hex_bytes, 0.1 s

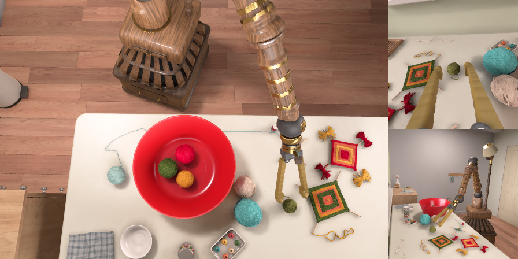R 387 1128 -1, 15 62 -77, -98 0 -19, 80. Camera 1218, -1 97 24, 100 1 0

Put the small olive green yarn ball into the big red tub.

7FB7FF8278008008006E1
